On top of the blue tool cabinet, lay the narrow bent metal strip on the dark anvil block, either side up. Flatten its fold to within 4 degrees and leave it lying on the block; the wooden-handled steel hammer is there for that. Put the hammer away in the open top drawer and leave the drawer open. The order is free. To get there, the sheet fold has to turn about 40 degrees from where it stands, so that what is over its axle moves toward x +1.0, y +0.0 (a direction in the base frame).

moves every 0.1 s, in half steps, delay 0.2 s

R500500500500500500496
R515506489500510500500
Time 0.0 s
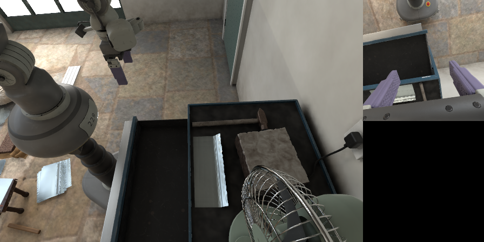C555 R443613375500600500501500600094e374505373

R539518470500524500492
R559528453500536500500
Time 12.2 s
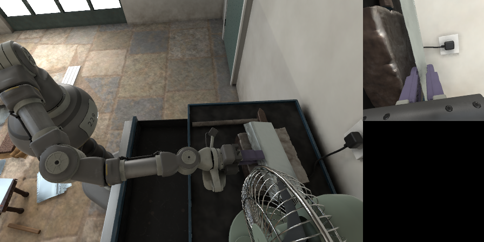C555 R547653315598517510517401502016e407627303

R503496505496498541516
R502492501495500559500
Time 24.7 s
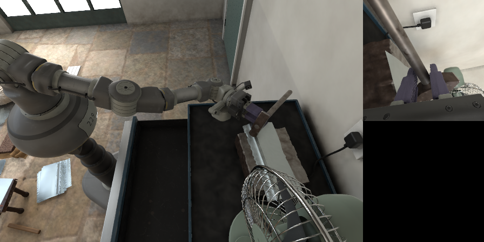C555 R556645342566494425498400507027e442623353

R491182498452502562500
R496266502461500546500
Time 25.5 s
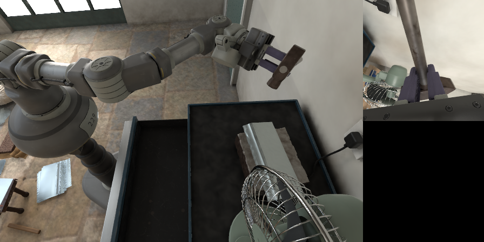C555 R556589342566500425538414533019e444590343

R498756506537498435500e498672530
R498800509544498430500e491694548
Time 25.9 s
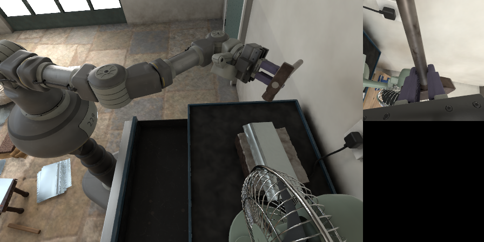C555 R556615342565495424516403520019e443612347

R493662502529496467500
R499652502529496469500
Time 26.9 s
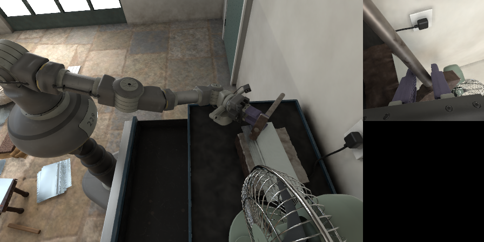C555 R556648342565485426485401507030e442627363

R503508500512500508500
R503500500512500513500
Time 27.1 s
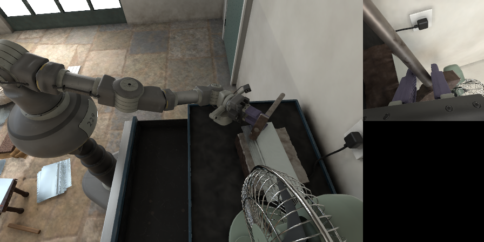C555 R556648342565485426485401507030e442627363

R503488500513500516500
R503474500508500515500
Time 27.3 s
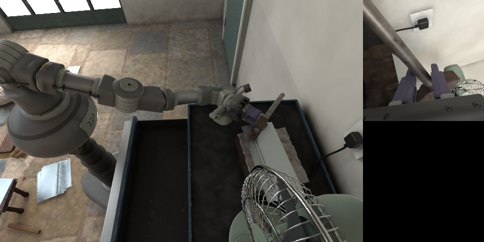C555 R556648342565488425488401505030e442626360

R503458503500500516500
R503438500494502516500
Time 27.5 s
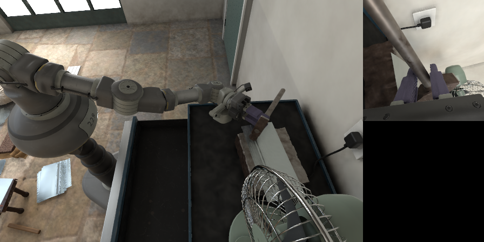C555 R556646342566493425493400503022e443624357

R498402496487502518500e504452459
R494380495482502521500e502444454
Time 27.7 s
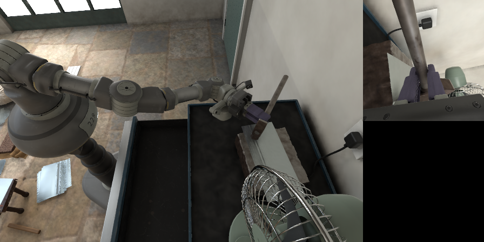C555 R557644342566496425498400503019e443621354

R495372493478500526500
R497378495478500523500
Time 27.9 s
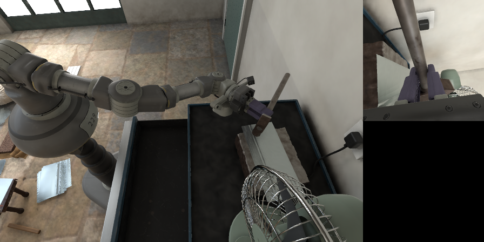C555 R556635342565497424504400507019e443616350

R497412497484500515500
hold
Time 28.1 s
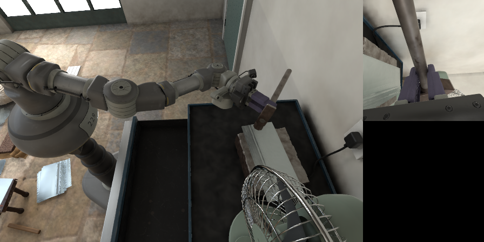C555 R556624341566498425512402514019e443610346

hold
hold
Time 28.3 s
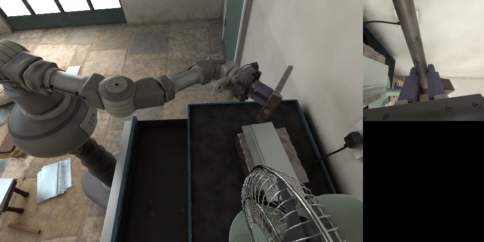C555 R556617341566498425517403518019e444607345

hold
R455516482512494523500
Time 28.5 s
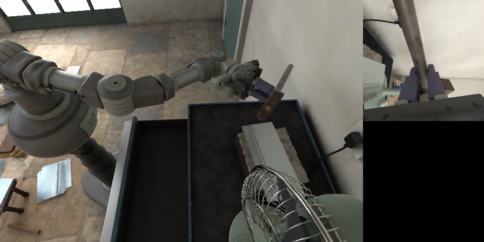C555 R556617341566497425517403518019e444607345

R409538462523490546500
R370550446532484564500e416502336
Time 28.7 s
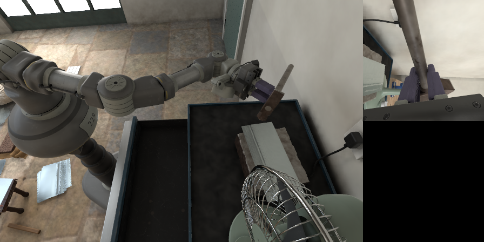C555 R556617341566498425517403518019e443607343

R355554442534482568500e407504350
R354556449535482570500e403506370
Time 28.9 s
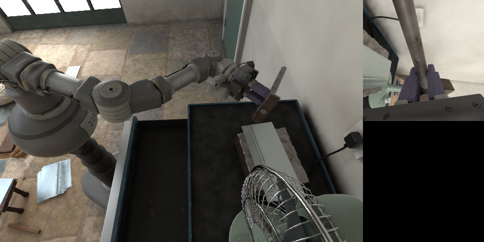C555 R547621338568515428532406511019e436607328

R353558448534484568500e405502390
R351558446533484565500e405508405
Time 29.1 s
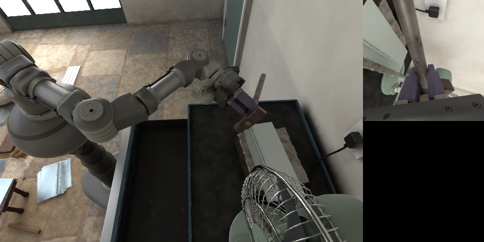C555 R534626333566536435551414504019e428608315

R350558448530484563500e401498413
R349558449529486559500e402486421
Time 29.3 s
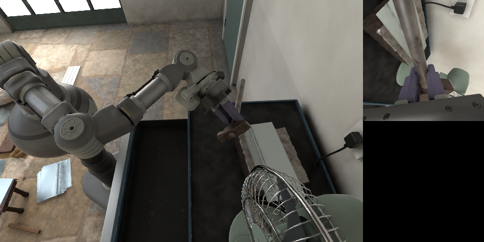C555 R522632328560556443567426499019e419608306

R349560449528488556500e402482430
R349560449527490552500e400472435
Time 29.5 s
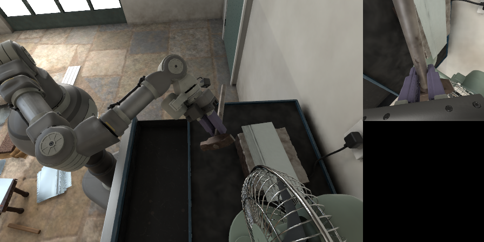C555 R509637323551571452580440496019e411608299

R351562449525490551500
R357562452523490546500
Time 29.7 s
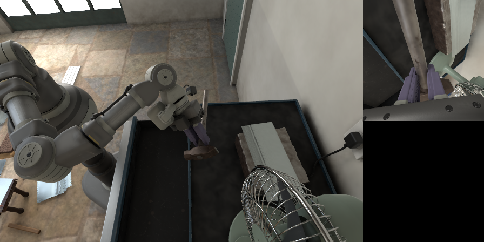C555 R496643319540582460589454495019e402606293

R365566455520490544500
R386578463517492536500e423504473
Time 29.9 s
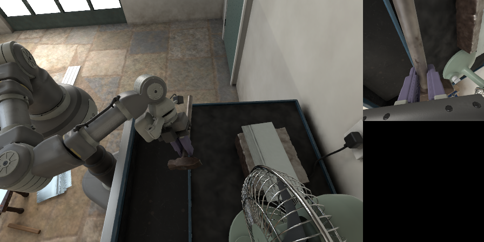C555 R484649314529590468595468495019e393605288

R410594470513494527500e441512483
R442614482508496518500e460536495
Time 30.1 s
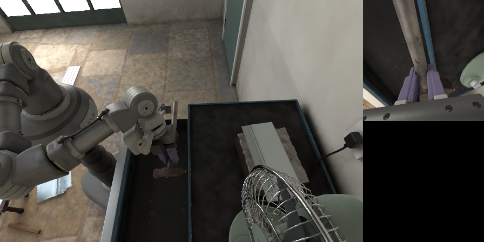C555 R470657309516596476598483497019e385606286

R465628489504498511500e476554503
R484636497e498546509
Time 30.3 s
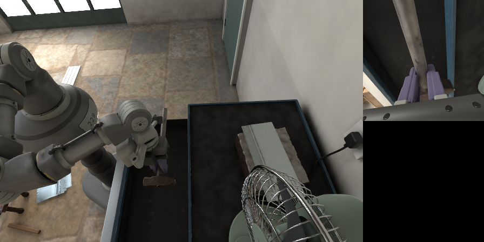C555 R465664307511597478599488498019e381608285

R493638499e508534509
R497614500500500500500e515516507
